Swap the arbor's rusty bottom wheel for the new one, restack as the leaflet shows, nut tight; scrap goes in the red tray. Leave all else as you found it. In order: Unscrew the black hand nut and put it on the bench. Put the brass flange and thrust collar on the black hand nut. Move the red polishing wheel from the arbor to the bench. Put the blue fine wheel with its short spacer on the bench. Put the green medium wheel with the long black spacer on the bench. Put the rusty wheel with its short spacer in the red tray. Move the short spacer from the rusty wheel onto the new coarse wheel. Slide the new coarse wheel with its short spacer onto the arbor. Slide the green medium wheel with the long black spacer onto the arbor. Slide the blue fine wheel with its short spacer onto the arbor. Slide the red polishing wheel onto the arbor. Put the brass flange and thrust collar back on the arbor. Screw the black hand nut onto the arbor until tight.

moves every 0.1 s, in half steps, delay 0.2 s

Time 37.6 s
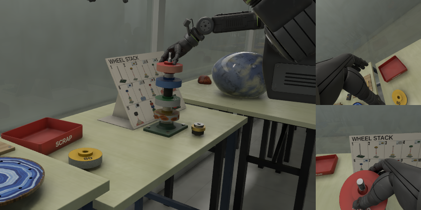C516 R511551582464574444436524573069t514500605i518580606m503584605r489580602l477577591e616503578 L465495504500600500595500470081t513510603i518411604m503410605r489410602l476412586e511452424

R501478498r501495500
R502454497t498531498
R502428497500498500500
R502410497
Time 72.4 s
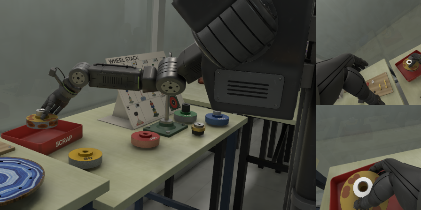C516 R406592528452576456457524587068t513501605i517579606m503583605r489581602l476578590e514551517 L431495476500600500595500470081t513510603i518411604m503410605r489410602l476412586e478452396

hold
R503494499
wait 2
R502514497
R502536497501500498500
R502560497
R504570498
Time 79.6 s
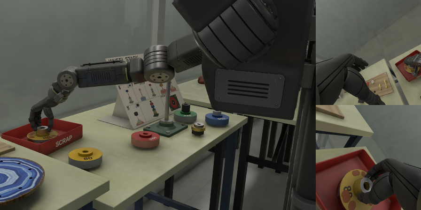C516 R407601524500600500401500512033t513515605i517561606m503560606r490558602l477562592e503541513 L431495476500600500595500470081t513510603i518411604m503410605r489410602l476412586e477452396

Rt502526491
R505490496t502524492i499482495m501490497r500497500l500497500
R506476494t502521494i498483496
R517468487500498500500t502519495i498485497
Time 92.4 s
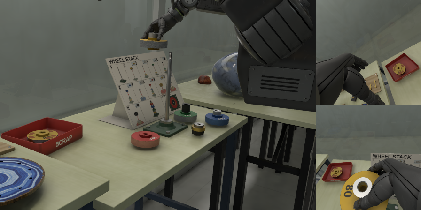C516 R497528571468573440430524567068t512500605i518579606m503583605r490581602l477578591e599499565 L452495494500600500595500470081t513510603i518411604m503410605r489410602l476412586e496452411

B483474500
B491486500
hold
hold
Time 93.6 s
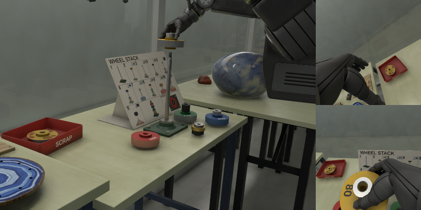C516 R510528582468573440430525567068t513500605i517580606m503582605r490581602l477578591e615499578 L465495504500600500595500470081t513510603i518411604m503410605r489410602l476412586e511452424

R507522500t500531498r501496500
R505528499
R504540498
R502550497500502500500 L502498497
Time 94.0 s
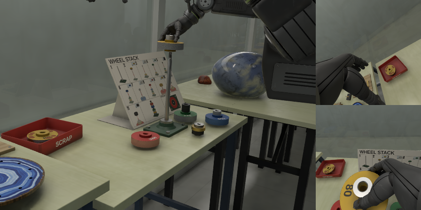C516 R510530582468574441430523567068t513500605i517580606m503582605r490581602l477578591e615498578 L465495504500600500595500470081t513510603i518411604m503410605r489410602l476412586e511452424

R502562497
R504568498500504500500
R504580498500504500500
R504594498500504500500r500494501
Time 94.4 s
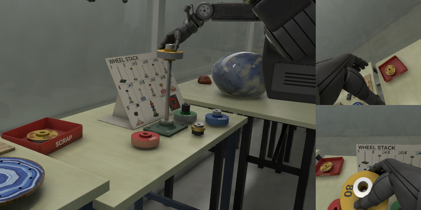C516 R510540582468574441430523568067t512501605i517579606m503582605r490581602l477578591e615498578 L465495504500600500595500470081t513510603i518411604m503410605r489410602l476412586e511452424

R504612498500504500500
R502624497500506500500
R504632498
R504634498501506498500
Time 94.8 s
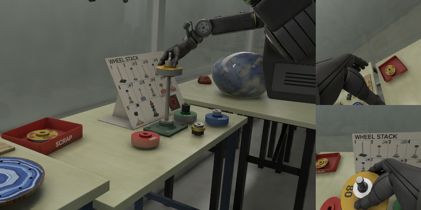C516 R510556582466574442432523569067t511501605i517579606m503582605r490581602l477578591e614501579 L465495504500600500595500470081t513510603i518411604m503410605r489410602l476412586e511452424

R504634498501506498500
R504632498501506498500
R504620498
R504604498500504500500t503531498r500496500
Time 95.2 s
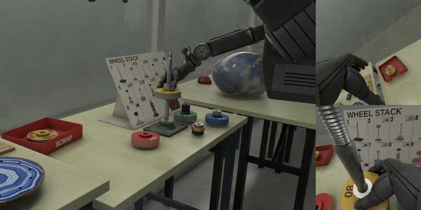C516 R510579582465574443434524571067t511501605i517579607m503582605r490581602l477578591e611511579 L465495504500600500595500470081t513510603i518411604m503410605r489410602l476412586e511452424

R504578498
R502554497500504500500
R502528497
Rt504530498m500487500r501495501
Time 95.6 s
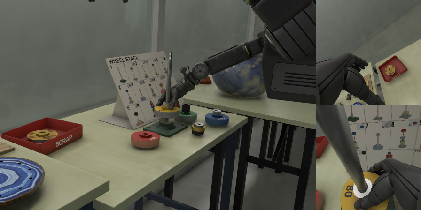C516 R510596582464574443435524572067t512501605i517579606m503582605r490581602l477578591e608523578 L465495504500600500595500470081t513510603i518411604m503410605r489410602l476412586e511452424

hold
R502502497501500498500
hold
hold
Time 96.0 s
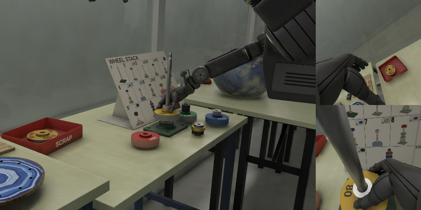C516 R510598582463574444436523573067t513501605i518579607m503582605r490581602l477578591e607525578 L465495504500600500595500470081t513510603i518411604m503410605r489410602l476412586e511452424

hold
Rt500516500i500493500m500494500r500498500
Rt499500500i500499500m500499500r500500501
R500500496t500499500i500501500m500501500r500501500
R502496497t500499500m500502500r500502500l500502499
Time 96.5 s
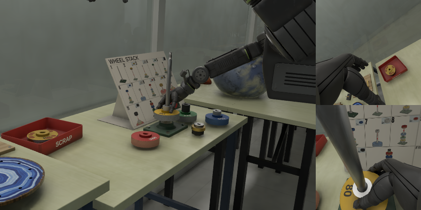C516 R510598582463574444435523573068t514500605i518579606m504582605r490581602l477578591e607525578 L465495504500600500595500470081t513510603i518411604m503410605r489410602l476412586e511452424

R507480504500498500500t500499500m500502500r500502500l500503499
R514466515500496500500t500499500i500502500m500503500r500503500l500504498
R533460542500488500500t500494499i500505499m500505500r500506500l499508496
R551466571498480499500t500493499i500506499r499506500l499508496
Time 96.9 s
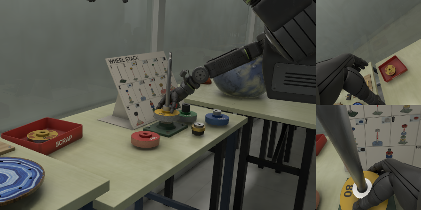C516 R510598582464574444435523573073t513497605i518581606m504584605r490583603l477579590e607524578 L465495504500600500595500470081t513510603i518411604m503410605r489410602l476412586e511452424

R564478597500476500500i500505499
R569492612500478500500
R572508616499484502500i500502499
R570520610499490502500t500499500
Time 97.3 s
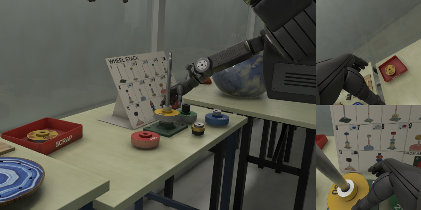C516 R518593592469575441430524567080t513491604i518587605m504589605r490590603l477587587e610520578 L465495504500600500595500470081t513510603i518411604m503410605r489410602l476412586e511452424

R560526588
R545526563
R527518534
R513508514
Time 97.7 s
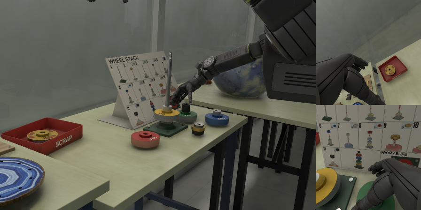C516 R529595611473574438425524561080t513490603i518589604m504589605r489590603l476588586e608527577 L465495504500600500595500470081t513510603i518411604m503410605r489410602l476412586e511452424

hold
hold
hold
R499512495t500503501i499497501m500497500r500497500l500498501
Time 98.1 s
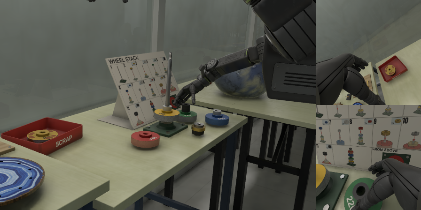C516 R532598615473574438425524561080t513490603i518589604m504589605r489590603l476588586e606530576 L465495504500600500595500470081t513510603i518411604m503410605r489410602l476412586e511452424

R498526492t500505502i499495502m500499501r500496500
R497540489t500511503i500492503m500497501l500498501
R497546489t500502501i500498501m500499500
R497544489t499498499i500502499m500498499
R498538492503502499500i500503499
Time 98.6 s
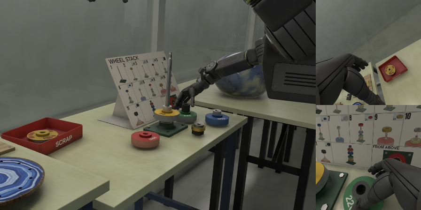C516 R532601615473574438425524561078t513495605i517584606m504588606r489586603l476586587e604533575 L465495504500600500595500470081t513510603i518411604m503410605r489410602l476412586e511452424

R499524495
hold
R502504497500500500500
Ri500503499
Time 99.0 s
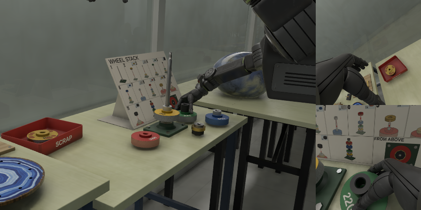C516 R531608614473574439425524562079t512493604i518583606m504585605r490586603l476585587e601538574 L465495504500600500595500470081t513510603i518411604m503410605r489410602l476412586e511452424

Rr499501499
hold
Rt500504500i500498499m500494500r499496500l500499501
Rt500510500i500492499m500488500r499490500l500494503
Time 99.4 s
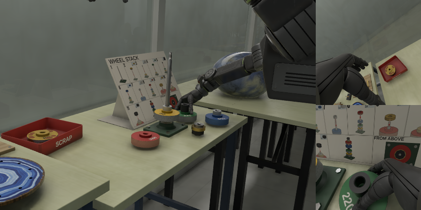C516 R531608614473575439425523562079t512493604i518584606m504586605r491585602l476585587e601538573 L465495504500600500595500470081t513510603i518411604m503410605r489410602l476412586e511452424

Rt500507501i500497500m500493501r499493501l500496502
Rt500509502i500501500m500499501r499499500
Rt500522503i500495502m500496501r499500500
Rt500532501i499487502m500492500r499498500
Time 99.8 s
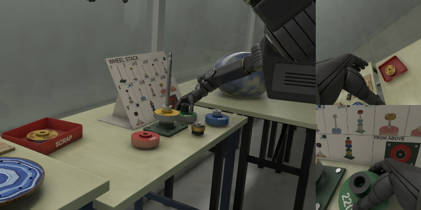C516 R531609614473575439425524562072t513496604i518580606m504580605r490580602l476581589e601538573 L465495504500600500595500470081t513510603i518411604m503410605r489410602l476412586e511452424

Rr500495501
Ri499486501m500489499l500498501
R500498496
R500494496
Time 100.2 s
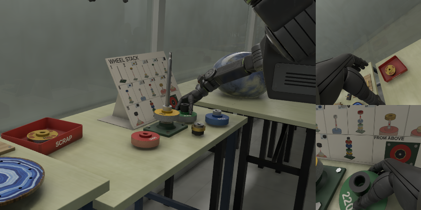C516 R531608614473574439425524562069t513499606i518580607m504582606r490580602l476581589e601538573 L465495504500600500595500470081t513510603i518411604m503410605r489410602l476412586e511452424

R500490496t499530500
R500486496
R502472497
R502454497
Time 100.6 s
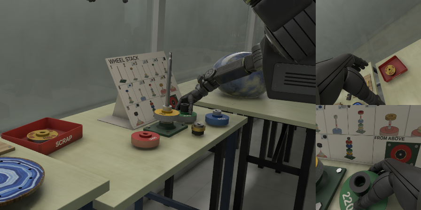C516 R531608614473574439425524562069t512499606i517580607m503582605r489581602l476579590e601538574 L465495504500600500595500470081t513510603i518411604m503410605r489410602l476412586e511452424

R499428497e524446518
R495398497
R490374494
R484360491
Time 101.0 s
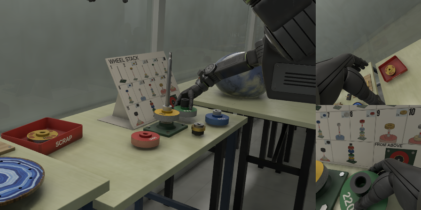C516 R531601614473575439425524562069t511499606i517580607m503582605r489581602l476579590e605533575 L465495504500600500595500470081t513510603i518411604m503410605r489410602l476412586e511452424

R480354486t502528501m500488500r502495500
R478352483497500501500
R478352478
R480352475
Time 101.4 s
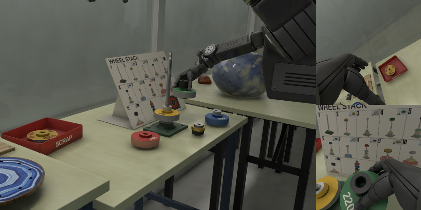C516 R528579613473575439425524562069t511499606i517580606m503582605r489581602l476579590e610517579 L465495504500600500595500470081t513510603i518411604m503410605r489410602l476412586e511452424

R480352470497502501500
R482354464
R482356459497504501500
R481360452499506502500
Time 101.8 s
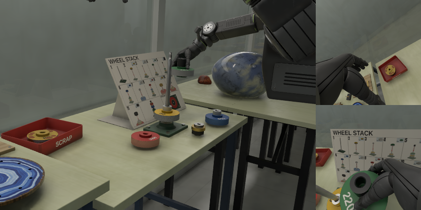C516 R524556609473574438426525562069t511499606i517580606m503582605r490581602l476579590e613503579 L465495504500600500595500470081t513510603i518411604m503410605r489410602l476412586e511452424

R478368441500506500500
R475380428500506500500
R467410414498506499500
R459448403497506501500t503527501i499486502r502494501
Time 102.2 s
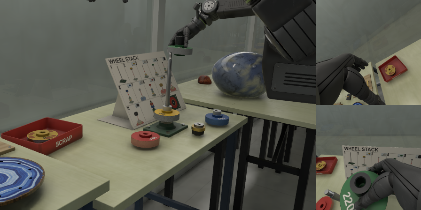C516 R520534601471574439428525565069t511499606i517580606m503582605r490581602l476579590e615490577 L465495504500600500595500470081t513510603i518411604m503410605r489410602l476412586e511452424

R457486406497506501500
R462508422499506502500e480470495
R474514446e480478498
R486508469t501528500i499485501r502496500e487488499
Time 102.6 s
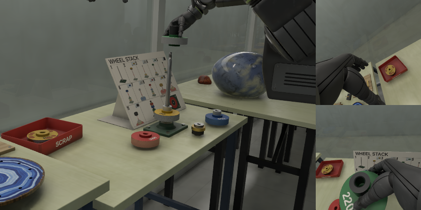C516 R513526587469573440430525567070t512499606i517581607m503582605r490581602l476579590e615480574 L465495504500600500595500470081t513510603i518411604m503410605r489410602l476412586e511452424

Re493498500
hold
hold
hold
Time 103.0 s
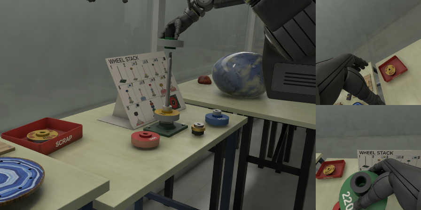C516 R510527582467573440431525568069t512499606i517580607m503581606r491581602l476579590e613477573 L465495504500600500595500470081t513510603i518411604m503410605r489410602l476412586e511452424

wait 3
R504496498
hold
hold
Rt500527500r500495501
hold
hold
R505504496505500499500
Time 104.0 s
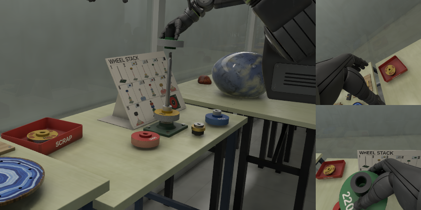C516 R510527582467573440431525568069t512499606i517580607m503581606r491581602l476579590e613477573 L465495504500600500595500470081t513510603i518411604m503410605r489410602l476412586e511452424

R506512497511500497500
R506520497511500497500
R505526496
R504538498503502499500
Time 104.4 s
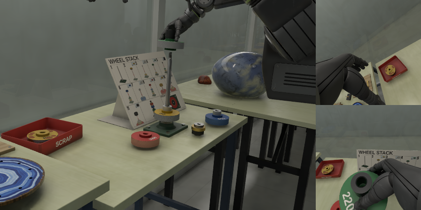C516 R510529582468575443431523569069t511499606i517580607m503581606r490581602l476579590e613476573 L465495504500600500595500470081t513510603i518411604m503410605r489410602l476412586e511452424

R504548498
R504550498502504501500
R504546498e485506505
R504544498501502498500
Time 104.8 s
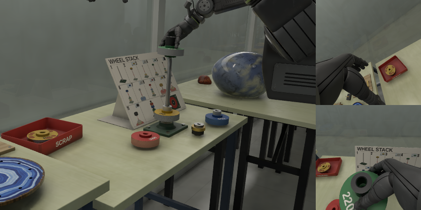C516 R511536582468577444432522570069t511499606i517580607m503581606r490581602l476579590e612476573 L465495504500600500595500470081t513510603i518411604m503410605r489410602l476412586e511452424

R502544497499502497500t502526501r501496500
R502554497499502495500
R502568497499504495500
R502588497
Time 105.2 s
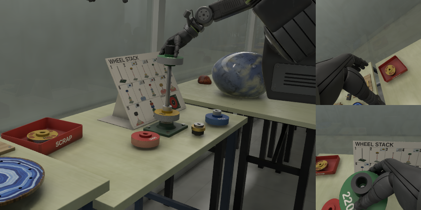C516 R510544582467577445433522571069t511499606i517580607m503581606r490581602l476579590e610477574 L465495504500600500595500470081t513510603i518411604m503410605r489410602l476412586e511452424

R502606497500504500500
R504622498500506500500e450542519
R504628498e442542517
R505616496500506500500
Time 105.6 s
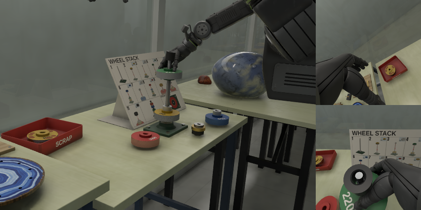C516 R510559582468577445435524572069t511499606i517580607m503581606r491581602l476579590e605482577 L465495504500600500595500470081t513510603i518411604m503410605r489410602l476412586e511452424

R505598496
R505572496
R505550496
R503528495
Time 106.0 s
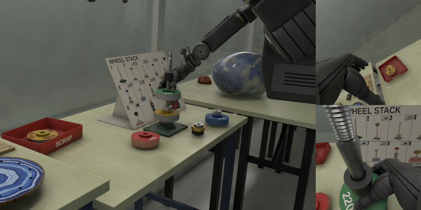C516 R510579582466577446437524573069t511499606i517580607m503581606r491581602l476579590e596489579 L465495504500600500595500470081t513510603i518411604m503410605r489410602l476412586e511452424

hold
hold
hold
hold
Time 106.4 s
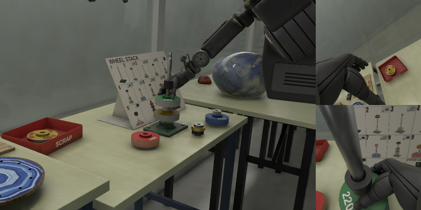C516 R511583582466577446437523574069t512499606i517580607m503582605r491581602l476579590e593492580 L465495504500600500595500470081t513510603i518411604m503410605r489410602l476412586e511452424

Rt500513501i499492501m500494500r500497500
R503498495t499500500i500501500m500500501r500501500
Rt500499500m500501500l500501500
R504494498t500499500i500501500m500502500r500502500l500502499
R506482501t500499500i500501500m500502500r500502500l500503499
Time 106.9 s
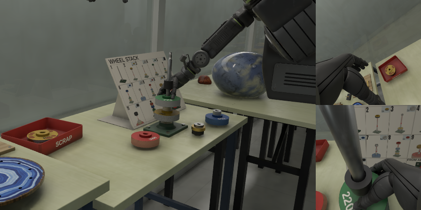C516 R511584582466577446437523574072t512497605i517582606m503583606r491582602l476579590e592492580 L465495504500600500595500470081t513510603i518411604m503410605r489410602l476412586e511452424

R513468510500498500500t500499500i500502500m500502500r500503500
R529462533500492500500t500499500m500503500r500503500l500503498
R546468557499486502500t500499500r500503500l500502499
R567488576499482502500t500497499i500503499m500504500r500505500l500505497e632684475
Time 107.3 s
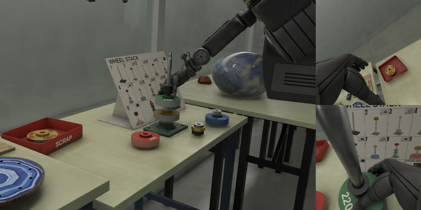C516 R512581584466577446437524574076t512496605i518583606m503585606r491585602l476582589e596492580 L465495504500600500595500470081t513510603i518411604m503410605r489410602l476412586e511452424

R585508581496482502500t501496499i500505499r499504500l500506497e594660465
R601524573496486502500t501495499l500504498
R611532560i500504499
R623534543
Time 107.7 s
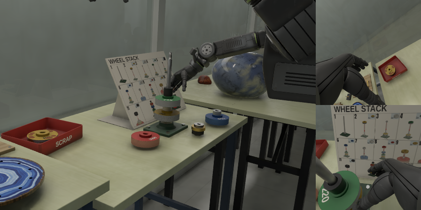C516 R522579596471577443430524567080t512493604i518586605m503589606r490590602l476587586e616516577 L465495504500600500595500470081t513510603i518411604m503410605r489410602l476412586e511452424

R633536531499502502500
R635538523497510501500t500499500i500501500
R631544521498516499500e569534445
R621548522498520499500e557528450
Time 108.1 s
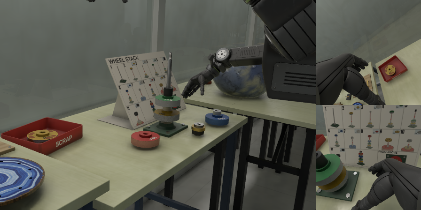C516 R542585604470575441429523566080t513490603i518588605m503589606r490590602l476588586e627530569 L465495504500600500595500470081t513510603i518411604m503410605r489410602l476412586e511452424

R609552524500522500500e544524456
R586548522500522500500
R563540518500518500500
R537526512
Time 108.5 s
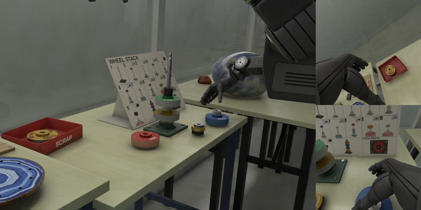C516 R561593608463574444436524573080t513489603i518589604m503589606r490590602l476588586e638536560 L465495504500600500595500470081t513510603i518411604m503410605r489410602l476412586e511452424

R518512506500506500500
hold
hold
hold
